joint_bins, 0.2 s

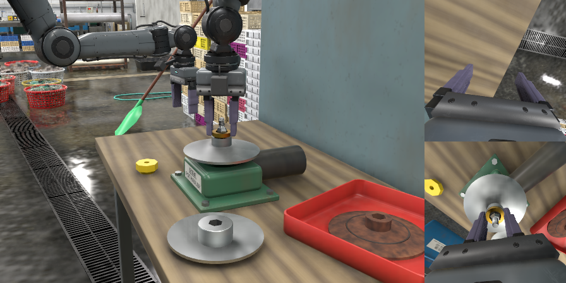R joints 86 39 -118 110 -62 -13 -72, 393 -197 134, 0 0 -100, 77 -64 0, 38. L joints 19 -1 4 77 -17 -97 14, 539 240 80, 0 0 -100, 0 100 0, 94. Torso joints 547. Camera -78 -931 380, 50 81 -30, 85 -52 0

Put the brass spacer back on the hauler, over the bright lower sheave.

127 128 128 128 128 128 128 211 128 128 128 128 128 128 128 255 128
